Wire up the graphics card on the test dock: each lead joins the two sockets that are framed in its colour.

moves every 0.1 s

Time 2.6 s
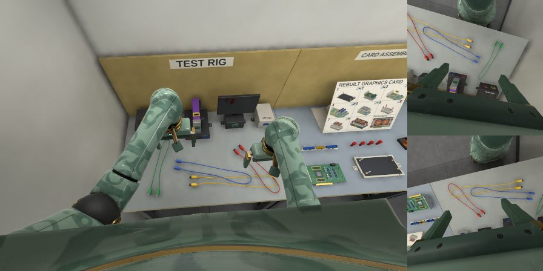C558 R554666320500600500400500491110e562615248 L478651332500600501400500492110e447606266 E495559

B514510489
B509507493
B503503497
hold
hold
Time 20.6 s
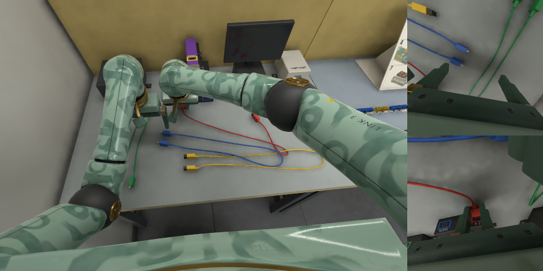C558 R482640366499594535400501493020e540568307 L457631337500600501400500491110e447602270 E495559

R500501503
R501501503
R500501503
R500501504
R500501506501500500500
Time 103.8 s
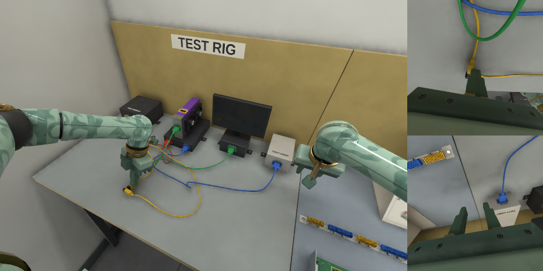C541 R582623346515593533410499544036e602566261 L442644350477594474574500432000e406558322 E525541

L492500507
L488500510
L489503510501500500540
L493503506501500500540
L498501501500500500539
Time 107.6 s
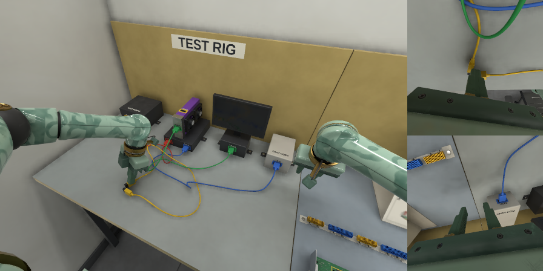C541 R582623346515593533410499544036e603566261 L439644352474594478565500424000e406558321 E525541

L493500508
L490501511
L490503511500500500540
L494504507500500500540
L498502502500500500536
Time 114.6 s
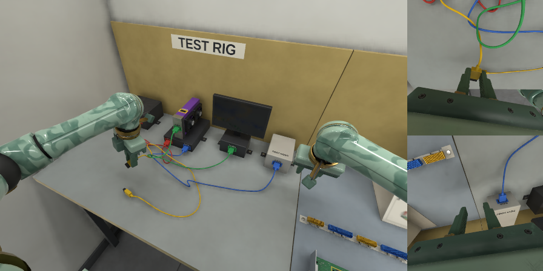C541 R582623346515593533410499544036e602566261 L444622360486599504570513430020e399576309 E525541

L522460531526484484500
L525466536528486482500
L528470539530488481500
L529475542530491480500e508523491
L530478545530494479500e514530490
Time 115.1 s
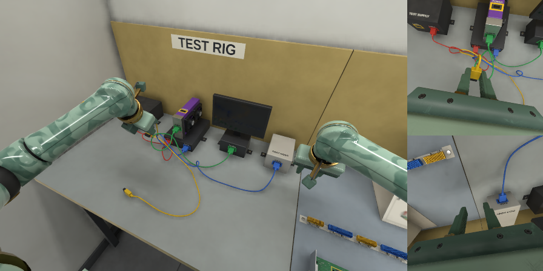C541 R582623346515593533410499544036e602566261 L458606381514584553589512456020e399580306 E525541

L531481549530497479500
L531483552531499479500
L530486551528502482500
L528489548524504485500e530519503
L524494543517504489500e530511509
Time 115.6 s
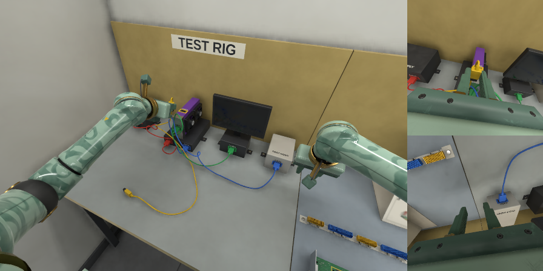C541 R582623346515593533410499544036e603566261 L474598408538542582591501458020e412593304 E525541

L519498536511502494500e523499516
L514500527e514491517
L509500519502500499500
L505500510
hold
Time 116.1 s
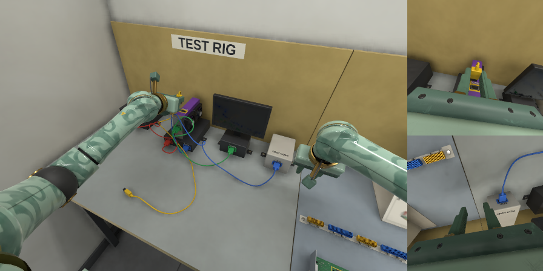C541 R582623346515593533410499544036e602566261 L480598419540535585590500457020e420591311 E525541

hold
hold
L504508495
L507516492
L505516495
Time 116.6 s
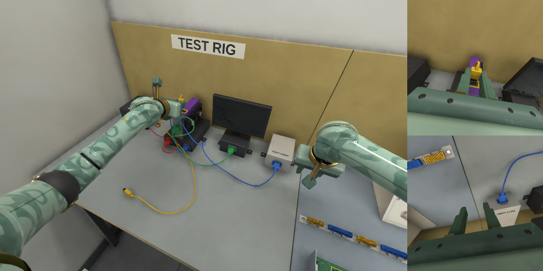C541 R582623346515593533410499544036e602566261 L482602417540535585590500457020e421593310 E525541

L502513499
L502509501500501500500
L502506501
L501504501e498496503
L501504501e498495504
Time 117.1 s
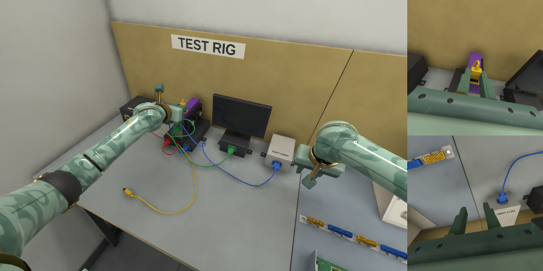C541 R582623346515593533410499544036e602566261 L483607418541535584590500457020e421593310 E525541

L501503501e500497503
L501503501499500500500
L501504501
L501505501
L501507501499500501500
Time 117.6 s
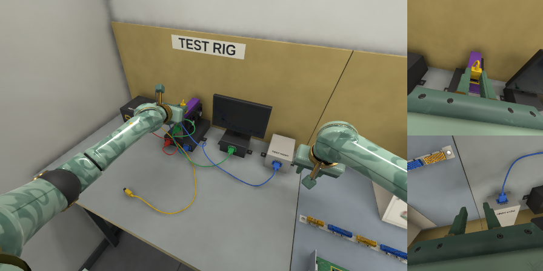C541 R582623346515593533410499544036e603566262 L483607418541535584590500457020e421592311 E525541

L500509501
L500511501498500501500
L500512501497500501500
L500513500497500502500
L500516500497500502500
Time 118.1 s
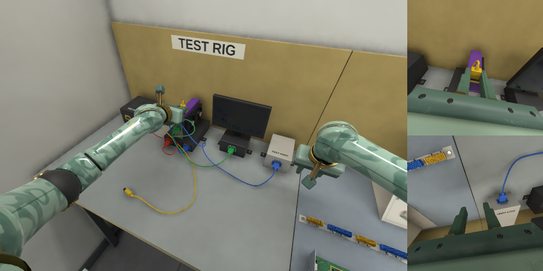C541 R582623346515593533410499544036e602566262 L483608419540535584590500457020e421592311 E525541

hold
hold
hold
hold
L500504500499500500500
L500498500501500499500
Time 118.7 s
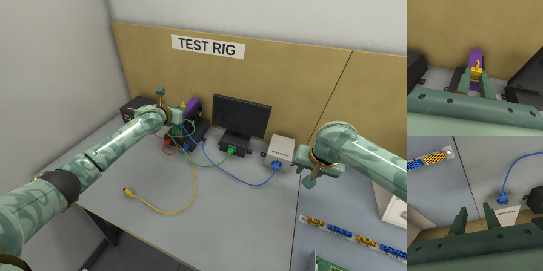C541 R582623346515593533410499544036e602566262 L483609418540535584590501456020e421593311 E525541

L500496500
hold
hold
hold
L500497500
L500498500501500499516
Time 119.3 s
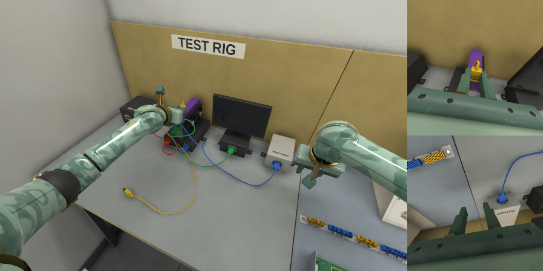C541 R582623346515593533410499544036e602566261 L483609418541536584590501456020e421592310 E525541

hold
hold
hold
L499500498
L496494490
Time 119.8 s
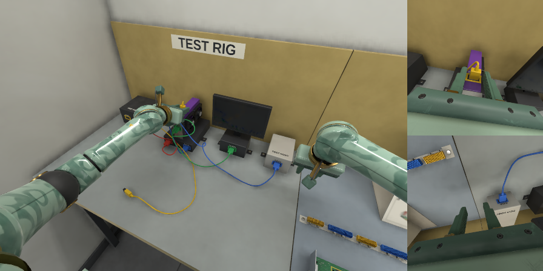C541 R582624346515593533410499544036e602566261 L482608417541535584590500456036e421593310 E525541

L492487481
L488482472e478505483
L484480465
L482481459
L480481455e464496471
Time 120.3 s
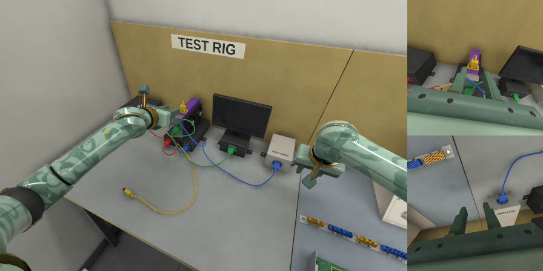C541 R582623346515593533410499544036e602566261 L474599399541535585590500457036e407593300 E525541

L481485457
L484489464
L488492473
L492495480
L495497489
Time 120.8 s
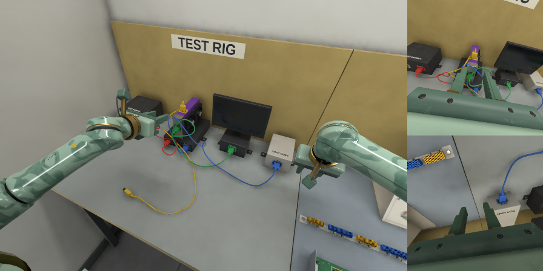C541 R582623346515593533410499544036e603566261 L467594383541534585590500457036e393590288 E525541

L498499496
hold
hold
hold
L500499500500499499500
L499500501499498498500
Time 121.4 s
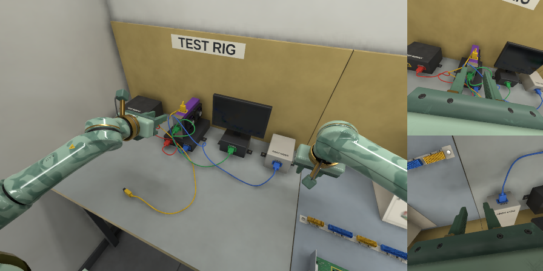C541 R582623346515593533410499544036e603566261 L466594383540534585591499458036e393590287 E525541

L498500501497496495500
L496500501496494493500
L494500502495492490500e505506499
L492500503493490488500e506506500
L491500503492487485500e509509499
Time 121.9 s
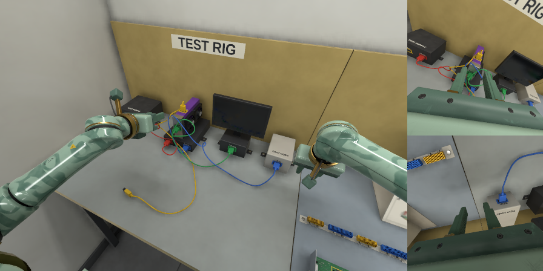C541 R582623346515593533410499544036e603566261 L463594385534537587594479472036e395593287 E525541

L490501503492485483500e511511499
L489501503491483480500e512512499
L487502503490481478500e514512499
L486503502490480476500e516513498
L486504501490478474500e517514498
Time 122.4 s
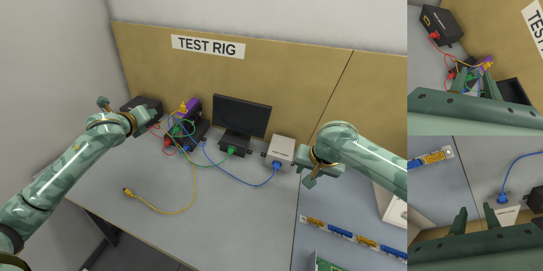C541 R582623346515593533410499544036e602566261 L456596386520542589579440511036e402599286 E525541

L485505500490475472500e519514499
L484506498490474471500e520514499
L483508496490472470500e522514499
L483509494490470469500e524514499
L484510493491469469500e525513499
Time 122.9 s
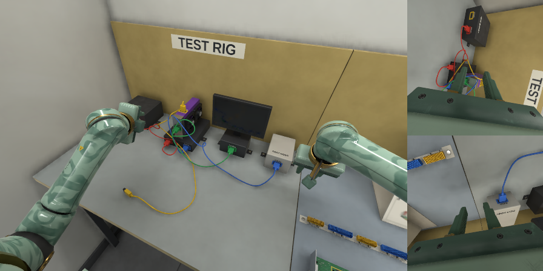C541 R582623346515593533410499544036e602566261 L447600385501553585518417552036e413607285 E525541

L485511491492467468500e526512499
L486512488493466468500e527511499
L487514486493465469500e527510498
L489514484494464471500e528509499
L490515482494463472500e529508499
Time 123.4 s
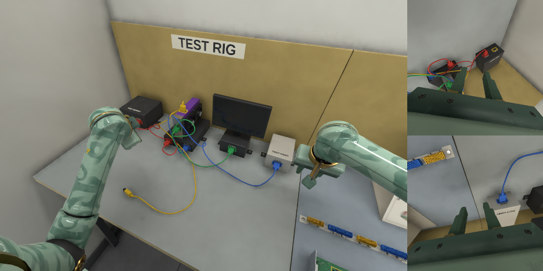C541 R582623346515593533410499544036e602566261 L441607378486567573444434550036e428613284 E525541

L491515481495464473500e529507499
L493514480495464475500e528505499
L495514479496464477500e528504499
L497513479496465480500e527503499
L498512479496466483500e526502499
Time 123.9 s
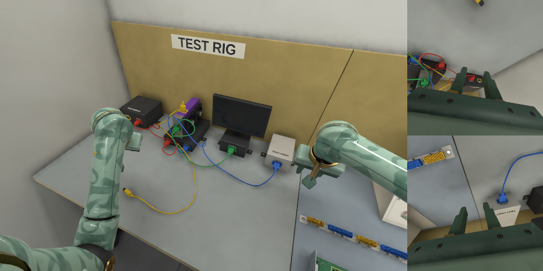C541 R582623346515593533410499544036e602566261 L437616366477582552403477493036e443616282 E525541

L499511479497468485500e525500499
L500511479497469486500e524500498
L501509480497471488500e522499499
L502508482497474491500e520498499
L502507483497476492500e518498498
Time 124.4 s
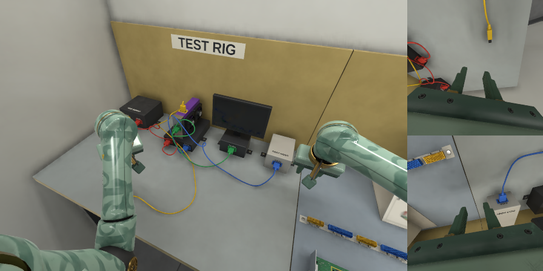C541 R582623346515593533410499544036e602566261 L437621356473590534416495446036e455616281 E525541

L502506484498479494500e516498499
L501505486498482495500e514499499
L501503488498485496500e512498499
L502502490499487497500e510498499
L501502493499490498500e507499499
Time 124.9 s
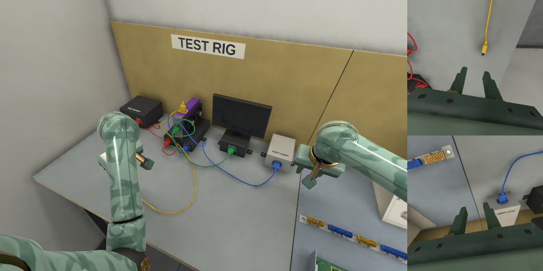C541 R582623346515593533410499544036e602566261 L438623349472594522439500421036e462615280 E525541

L501501495499494499500
L501500497500497500500
L500500499500499500500
hold
hold
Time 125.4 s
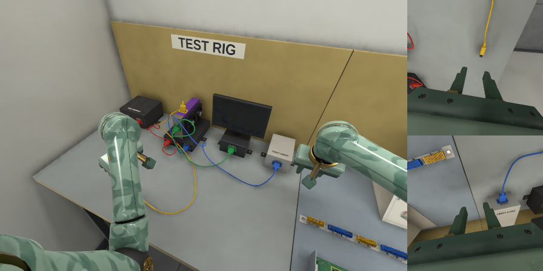C541 R582623346515593533410499544036e602566261 L438624348472594520442500418036e464615280 E525541

L500501500500500500464
L500510499
L499519499e489506488
L499526499
L500527499500500500500
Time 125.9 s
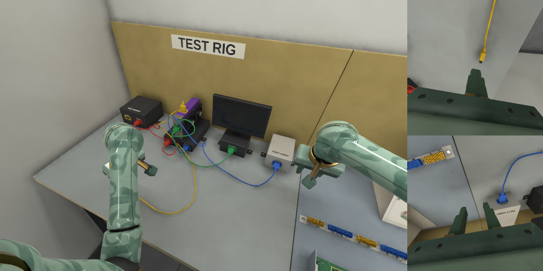C541 R582623346515593533410499544036e602566261 L438633348472594519442500418000e459617276 E525541

L500523499
L499516500
L500508500
L500502499
hold
hold
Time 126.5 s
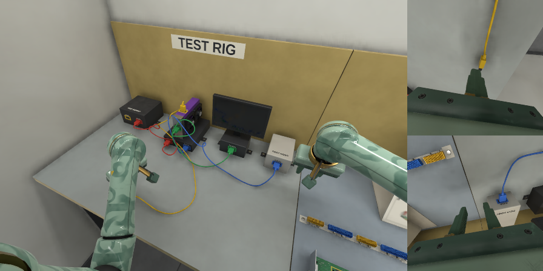C541 R582623346515593533410499544036e602566261 L438639348472594520442500418000e454618272 E525541

L497503495507500495523
L495506490514499491500e471507465
L494506487516499489500e465505458
L494506487516500489500e466500456
L494506488516499489500e468496453
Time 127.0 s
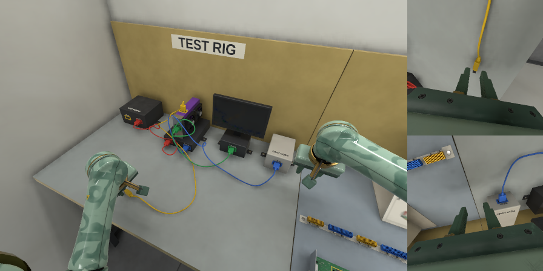C541 R582623346515593533410499544036e603566261 L436642343486591540445526421023e441620255 E525541

L495505489515499490500
L497508492509500493500
L499511498
L503507505501500500500
L507501509
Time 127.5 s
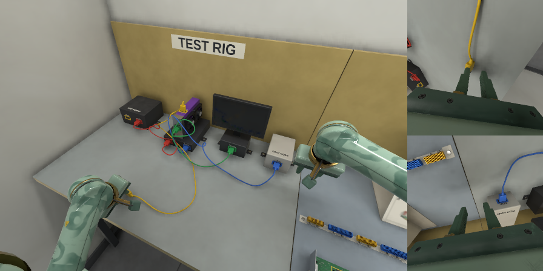C541 R582623346515593533410499544036e602566262 L435645341494585553449543425023e433618243 E525541

L508502512
L508505513
L507506511
L506502508
L505501507
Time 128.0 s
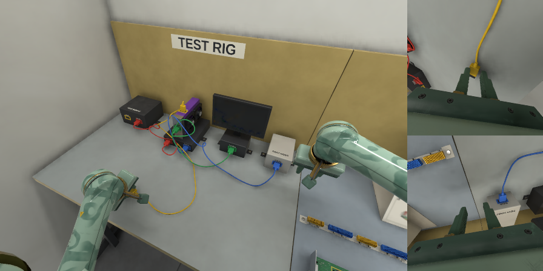C541 R582623346515593533410499544036e602566261 L439647347494585552449542425023e436619248 E525541

L505500507499500501500
L503502504493500504500
L502503502487500508500
L502504500484500510500e518501529
L502504499484500511500
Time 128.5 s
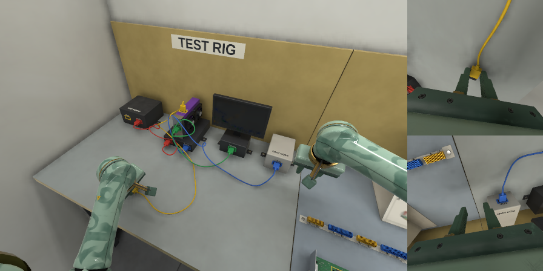C541 R582623346515593533410499544036e602566261 L440648349484591538446524420023e443620259 E525541

L501504498484500511500
L501503498486500510477
L501501499491500505500
L500500499
L499500499500500500500
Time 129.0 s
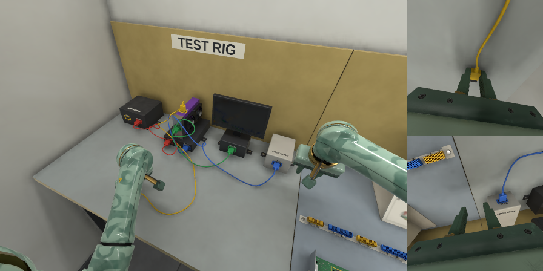C541 R582623346515593533410499544036e602566261 L441649348472594519444500417020e451619269 E525541

hold
hold
L501489500
L502478501500501500500
L504477503500506500500
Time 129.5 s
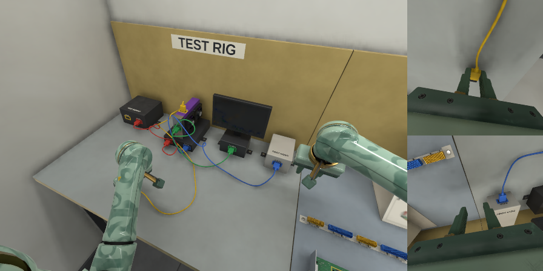C541 R582623346515593533410499544036e602566261 L441645348472594520443501418020e454619270 E525541

L505480504500512500500
L507482506500519500500e493500505
L510482508500526500500e487500506
L512484509500530501500e486500506
L514486510500532500500e485499507
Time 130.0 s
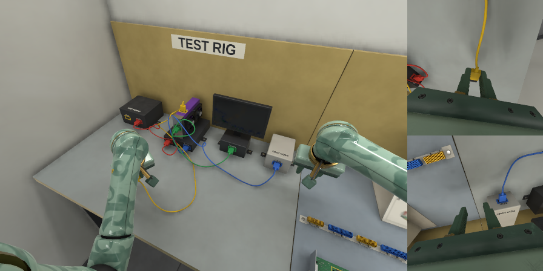C541 R582623346515593533410499544036e602566261 L446635352481594529416500446020e451619273 E525541

L516489510500533500500e483499509
L517491511500534500500e481498510
L518493511500534499500e481496512
L519494512500533499500
L520496512500531499500
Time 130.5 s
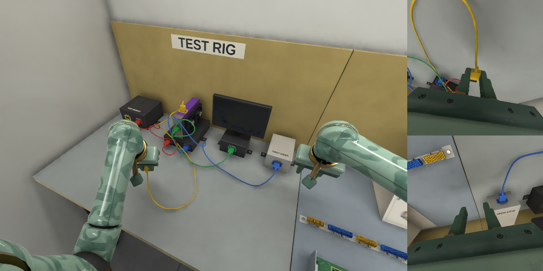C541 R582623346515593533410499544036e602566261 L456630358502594535400500508020e441617279 E525541

L519498511500528499500
L517499510501523500500
L514499508501516500500
L508499504500508499500
hold
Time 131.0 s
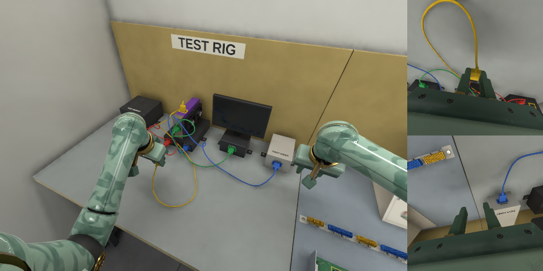C541 R582623346515593533410499544036e602566261 L464630363515594532410500543020e437614285 E525541

L500500500500500500500
hold
hold
B500504500
B500512500
B500521500
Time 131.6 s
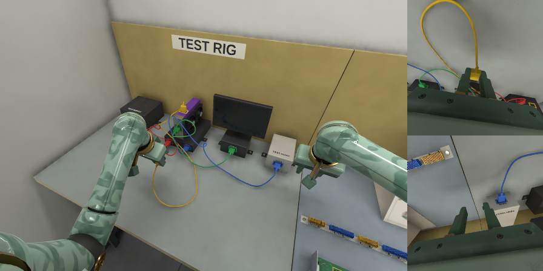C541 R582623346515593533410499544036e602566262 L464630363515594532410500543020e436614286 E525541

B500529499
B500537499
B500542499
B500547500
B500551500
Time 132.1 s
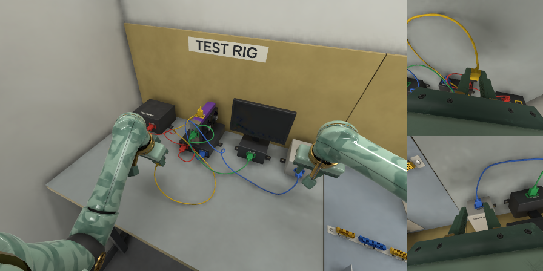C541 R582623346515593533410499544036e602566262 L464630363515594532410500543020e437614286 E525541

B500555499
B500556499
B500556499
B500555499
B500553499
